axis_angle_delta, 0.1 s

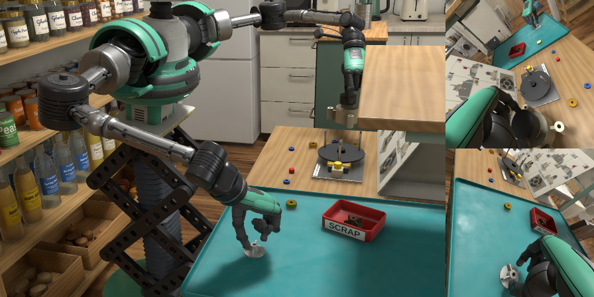R 459 -476 35, 1 -1 -100, 62 78 0, 14, tips 15 26 124, 15 68 126, 6 43 74, -10 41 66, -22 40 59. L 566 146 150, 0 0 -100, -27 96 0, 27, tips 15 -18 124, 15 -75 125, 6 -45 63, -10 -43 56, -22 -42 51. Base. Camera 685 -1207 558, -33 86 -39, 94 34 -5

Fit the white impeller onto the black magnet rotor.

right position: 0.0 0.0 -1.1; rotation: -0.53 -0.85 0.05 0.1; gripper: 1.5; thumb: 0.0 0.0 0.0; index: 0.0 0.0 0.0; middle: 0.0 0.0 0.1; ring: 0.0 0.0 0.0; little: 0.0 0.0 0.0
left position: 0.0 0.0 0.0; gripper: 1.2; thumb: 0.1 -2.4 -0.6; index: 0.3 2.3 -0.6; middle: 0.0 0.0 0.0; ring: 0.0 0.0 0.0; little: 0.1 0.0 0.0
base: 0.0 0.0 0.0
